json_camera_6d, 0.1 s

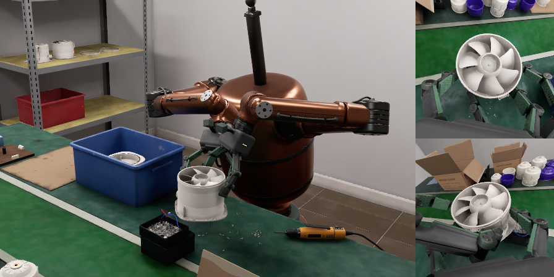R -10 133 1452, -26 79 -55, -96 -12 27, 126. L 13 137 1437, -47 88 10, -43 -32 84, 125. Camera 857, 3 -94 -34
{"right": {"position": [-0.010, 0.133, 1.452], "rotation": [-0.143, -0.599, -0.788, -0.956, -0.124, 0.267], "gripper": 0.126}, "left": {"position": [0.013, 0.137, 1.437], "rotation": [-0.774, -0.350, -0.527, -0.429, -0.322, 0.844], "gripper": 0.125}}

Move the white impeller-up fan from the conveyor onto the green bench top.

{"right": {"position": [0.038, 0.136, 1.444], "rotation": [-0.119, -0.595, -0.795, -0.968, -0.110, 0.227], "gripper": 0.117}, "left": {"position": [0.061, 0.141, 1.429], "rotation": [-0.767, -0.333, -0.549, -0.460, -0.311, 0.832], "gripper": 0.117}}
